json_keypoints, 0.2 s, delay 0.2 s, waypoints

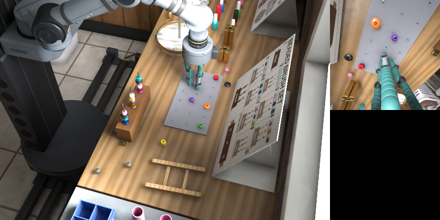R 635 24 23, 0 0 -100, -41 -91 0, 25. Base. Camera 838 -956 1122, -19 59 -78, 96 29 -2
{"arm": {"points": [635.7, 23.1, 143.0, 644.5, 44.2, 23.0, 626.1, 3.0, 22.9]}, "base": [0.0, 0.0, 0.000]}

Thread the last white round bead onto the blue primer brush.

{"arm": {"points": [635.4, 22.6, 143.3, 642.3, 38.4, 23.4, 628.6, 8.2, 23.2]}, "base": [0.0, -0.7, 0.000]}
